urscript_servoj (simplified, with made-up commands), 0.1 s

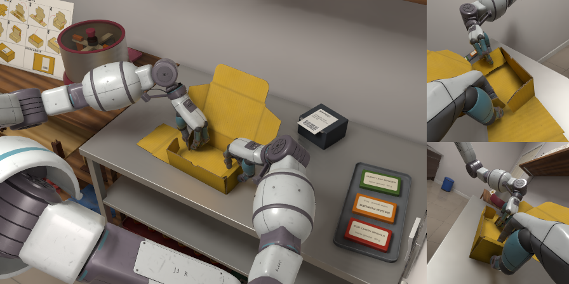R joints 60 49 -42 93 104 -62 -61, 694 -198 51, 6 30 -95, 18 94 30, 16, tips 22 34 153, 23 85 154, 9 55 87. L joints 72 26 -51 85 77 -76 -44, 730 9 23, -2 3 -100, -6 100 3, 0, tips 22 -49 152, 26 -66 153, 6 -64 152. Torso joints 474. Base. Camera -144 -808 1085, 58 48 -66, 63 -78 -2
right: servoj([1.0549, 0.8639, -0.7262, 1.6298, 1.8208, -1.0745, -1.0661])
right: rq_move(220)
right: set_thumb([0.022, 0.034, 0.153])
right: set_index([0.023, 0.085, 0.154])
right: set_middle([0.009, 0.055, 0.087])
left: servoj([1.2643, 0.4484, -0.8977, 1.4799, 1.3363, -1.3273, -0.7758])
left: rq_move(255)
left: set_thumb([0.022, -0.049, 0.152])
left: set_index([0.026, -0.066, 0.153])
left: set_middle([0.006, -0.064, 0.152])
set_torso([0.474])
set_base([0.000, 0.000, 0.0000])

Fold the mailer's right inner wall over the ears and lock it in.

right: servoj([1.0678, 0.8579, -0.7441, 1.6101, 1.7945, -1.0842, -1.0496])
right: rq_move(229)
right: set_index([0.024, 0.079, 0.153])
right: set_middle([0.009, 0.054, 0.088])
left: servoj([1.2647, 0.4381, -0.9129, 1.4487, 1.3259, -1.3310, -0.7924])
left: set_thumb([0.025, -0.077, 0.140])
left: set_index([0.028, -0.048, 0.146])
left: set_middle([0.007, -0.060, 0.150])
set_torso([0.472])
set_base([0.000, 0.000, -0.0002])
